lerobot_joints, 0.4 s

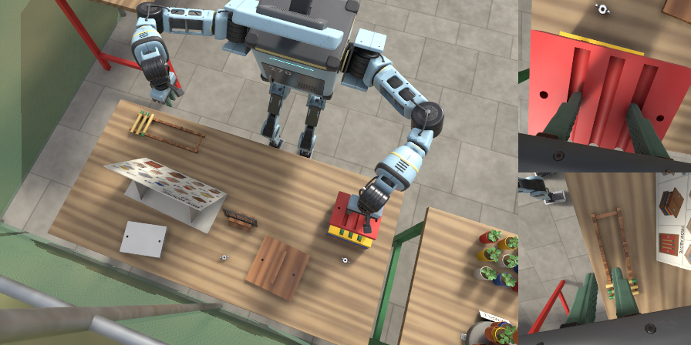R joints 133 74 -95 112 -76 105 -50, 396 -397 320, 0 0 -100, 100 0 0, 20. L joints 132 52 -122 79 -73 80 22, 552 407 224, 3 -1 -100, 1 -100 2, 56. Torso joints 470. Base. Camera 946 215 1540, -30 -15 -94, -35 94 -3
{"right_j1.pos": 133.2, "right_j2.pos": 73.7, "right_j3.pos": -94.7, "right_j4.pos": 111.8, "right_j5.pos": -75.9, "right_j6.pos": 105.4, "right_j7.pos": -50.3, "right_grip.pos": 18, "left_j1.pos": 132.4, "left_j2.pos": 51.6, "left_j3.pos": -121.6, "left_j4.pos": 78.9, "left_j5.pos": -72.7, "left_j6.pos": 79.8, "left_j7.pos": 22.3, "left_grip.pos": 51, "t1.pos": 470.3, "forward.pos": 0.0, "left.pos": 0.0, "turn_left.pos": 0.0}

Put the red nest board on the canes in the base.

{"right_j1.pos": 133.1, "right_j2.pos": 73.7, "right_j3.pos": -94.8, "right_j4.pos": 111.8, "right_j5.pos": -76.0, "right_j6.pos": 105.3, "right_j7.pos": -50.3, "right_grip.pos": 18, "left_j1.pos": 130.1, "left_j2.pos": 51.1, "left_j3.pos": -121.6, "left_j4.pos": 74.7, "left_j5.pos": -72.7, "left_j6.pos": 79.7, "left_j7.pos": 18.7, "left_grip.pos": 42, "t1.pos": 470.6, "forward.pos": -0.1, "left.pos": 0.0, "turn_left.pos": 0.0}
